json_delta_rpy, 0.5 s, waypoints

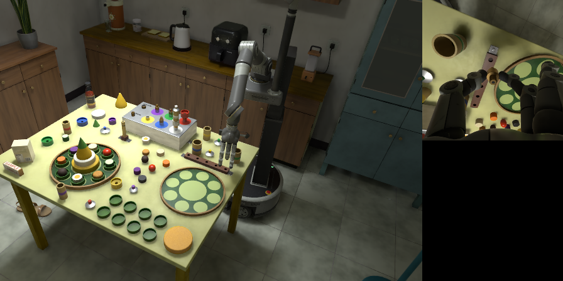R 121 676 983, 0 6 -100, -9 99 6, 22, tips 0 -23 176, 30 107 171, 0 22 178, -30 97 176. Base. Camera -55 2080 2133, 16 -78 -60, -96 -25 8

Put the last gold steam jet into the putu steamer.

{"arm": {"position": {"x": -0.1, "y": -0.3, "z": 0.6}, "grip": 0.05, "thumb": {"thumb_x": 0.0, "thumb_y": 8.3, "thumb_z": -2.7}, "index": {"index_x": 0.0, "index_y": 1.0, "index_z": -0.4}, "middle": {"middle_x": 0.0, "middle_y": -12.7, "middle_z": -4.2}, "ring": {"ring_x": 0.0, "ring_y": -1.3, "ring_z": 0.6}}, "base": {"forward": 30.8, "left": 0.0, "turn_left": 0.0}}
